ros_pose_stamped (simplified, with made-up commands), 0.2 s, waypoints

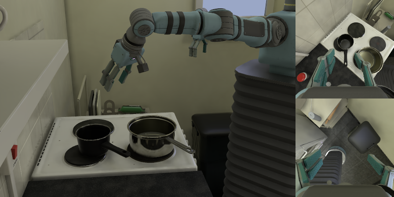R 552 -212 1110, 0 0 -100, 0 -100 0, 120. L 332 694 1230, 54 -4 -84, -8 -100 0, 58. Camera -352 1361 1546, 59 -72 -37, -77 -63 0
right_pose: {position: {x: 0.5523, y: -0.2119, z: 1.1099}, orientation: {x: 1.000, y: 0.000, z: 0.000, w: 0.000}}
right_gripper: {position: 0.1200}
left_pose: {position: {x: 0.3321, y: 0.6941, z: 1.2304}, orientation: {x: 0.958, y: -0.037, z: 0.283, w: 0.009}}
left_gripper: {position: 0.0576}

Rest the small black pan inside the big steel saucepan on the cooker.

right_pose: {position: {x: 0.5524, y: -0.2116, z: 1.0842}, orientation: {x: 1.000, y: 0.000, z: 0.000, w: 0.000}}
left_pose: {position: {x: 0.3324, y: 0.6943, z: 1.2045}, orientation: {x: 0.958, y: -0.037, z: 0.283, w: 0.009}}
